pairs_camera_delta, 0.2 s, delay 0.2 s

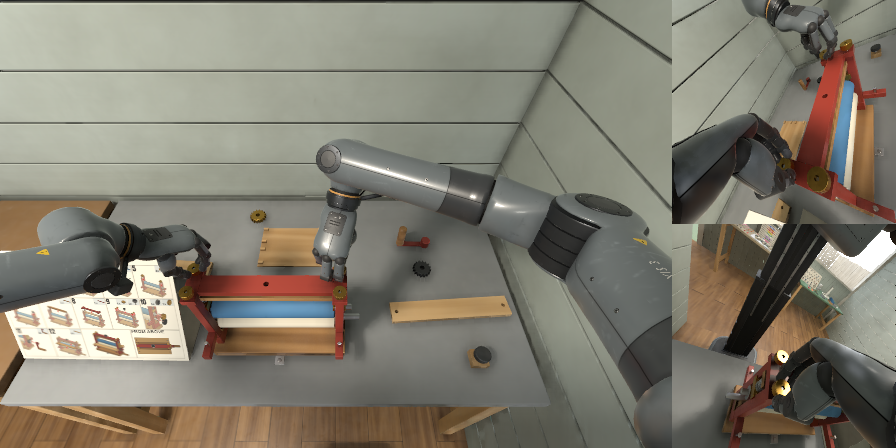R 7 89 661, 1 63 77, -37 72 -59, 16, tips 16 31 123, 25 64 124, 6 62 123, -13 41 57. L -291 91 653, -1 63 78, -68 57 -46, 15, tips 17 -33 122, 25 -63 124, 6 -66 125, -13 -42 57. Base. Head 0 50. Camera 851, 0 -64 -77

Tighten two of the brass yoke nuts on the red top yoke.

R: position x=-1 y=+3 z=-2 rotation rx=+0.1 ry=+17.4 rz=+21.2 grip=-15 thumb thumb_x=+4 thumb_y=+23 thumb_z=-8 index index_x=-1 index_y=-11 index_z=-3 middle middle_x=+0 middle_y=-8 middle_z=-3 ring ring_x=+0 ring_y=+1 ring_z=-1 | L: position x=-2 y=+0 z=-1 rotation rx=+0.1 ry=+16.2 rz=+19.9 grip=-15 thumb thumb_x=+2 thumb_y=-20 thumb_z=-8 index index_x=-1 index_y=+11 index_z=-3 middle middle_x=+0 middle_y=+12 middle_z=-4 ring ring_x=+0 ring_y=+1 ring_z=+0
